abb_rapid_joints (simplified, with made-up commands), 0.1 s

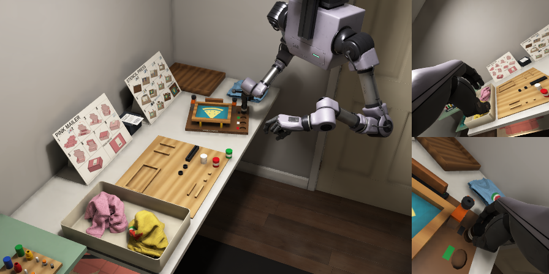R joints -46 17 100 -11 -82 146, 12 -458 72, 1 0 -100, -67 -74 0, 28, tips 14 26 124, 22 69 125, 5 69 125, -12 43 56, -28 40 50. L joints -9 30 136 64 -57 -25, 434 181 411, 35 -41 -84, -54 65 -54, 40, tips 15 -19 124, 23 -74 126, 5 -74 125, -11 -40 66, -27 -38 59. Torso joints 763. Base. Camera 1531 1179 1450, -49 -65 -59, -80 60 1
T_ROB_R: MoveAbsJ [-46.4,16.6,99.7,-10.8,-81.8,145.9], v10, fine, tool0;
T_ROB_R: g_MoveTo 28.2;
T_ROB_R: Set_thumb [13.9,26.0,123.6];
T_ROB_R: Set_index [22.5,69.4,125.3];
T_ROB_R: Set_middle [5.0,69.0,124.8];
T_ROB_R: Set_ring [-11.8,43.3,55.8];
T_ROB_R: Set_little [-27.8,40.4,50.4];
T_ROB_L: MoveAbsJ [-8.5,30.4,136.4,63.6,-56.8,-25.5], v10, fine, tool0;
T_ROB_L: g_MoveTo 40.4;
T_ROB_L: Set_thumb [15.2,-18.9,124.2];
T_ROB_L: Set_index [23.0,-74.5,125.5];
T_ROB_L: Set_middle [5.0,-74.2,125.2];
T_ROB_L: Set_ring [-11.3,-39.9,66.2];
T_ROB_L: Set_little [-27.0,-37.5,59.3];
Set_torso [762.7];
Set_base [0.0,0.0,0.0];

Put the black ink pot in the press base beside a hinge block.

T_ROB_R: MoveAbsJ [-46.1,15.9,99.2,-12.0,-81.7,146.1], v50, fine, tool0;
T_ROB_R: g_MoveTo 13.2;
T_ROB_R: Set_thumb [15.9,44.8,117.9];
T_ROB_R: Set_index [21.6,59.1,122.9];
T_ROB_R: Set_middle [5.0,59.4,121.6];
T_ROB_R: Set_ring [-11.7,43.4,55.8];
T_ROB_R: Set_little [-27.4,39.6,51.0];
T_ROB_L: MoveAbsJ [-8.5,30.5,136.4,63.7,-56.7,-25.4], v10, fine, tool0;
T_ROB_L: g_MoveTo 40.0;
T_ROB_L: Set_thumb [15.2,-19.7,124.5];
T_ROB_L: Set_index [23.4,-73.8,125.6];
T_ROB_L: Set_middle [5.0,-74.0,125.2];
T_ROB_L: Set_ring [-11.5,-40.2,66.0];
T_ROB_L: Set_little [-27.3,-37.7,59.0];
